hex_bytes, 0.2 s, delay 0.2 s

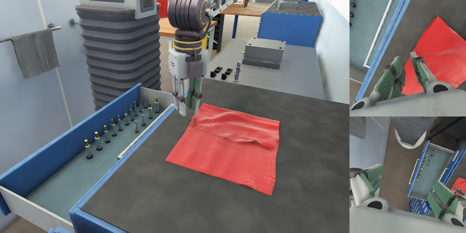R -388 -61 906, 0 100 0, 91 0 -42, 112. L 37 303 552, 2 100 -2, 92 -1 40, 24. Camera 565, 1 52 85, 100 -1 0

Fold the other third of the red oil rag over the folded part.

7FB8018028008008000026F57087FB7716AD56BC2B
